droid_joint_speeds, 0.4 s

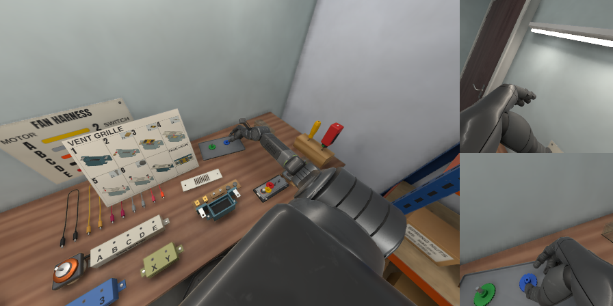R joints 11 43 3 71 58 -35 39, 543 -510 44, 51 49 -71, 69 -73 -1, 18, tips 15 24 124, 15 69 125, 6 44 74, -10 40 66, -21 39 59. L joints 65 35 -4 138 19 -110 90, 434 287 590, 89 -36 -28, -44 -84 -33, 96, tips 15 12 123, 21 -106 124, 4 -106 125, -13 -107 122, -28 -104 102. Torso joints 348. Base. Head -42 47. Camera 55 -55 639, 50 -46 -74, -68 -74 1

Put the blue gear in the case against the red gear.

[0.01, -0.02, -0.01, -0.01, -0.02, 0.01, 0.00, 0.81, 0.000, 0.000, 0.000, 0.000, 0.000, 0.000, 0.000, 0.000, 0.000, 0.000, 0.000, 0.000, 0.000, 0.000, 0.000, 0.00, 0.00, 0.00, 0.00, 0.00, 0.00, 0.00, 0.00, 0.000, 0.000, 0.000, 0.000, 0.000, 0.000, 0.000, 0.000, 0.000, 0.000, 0.000, 0.000, 0.000, 0.000, 0.000, 0.000, 0.000, 0.000, 0.000, 0.00, 0.00]
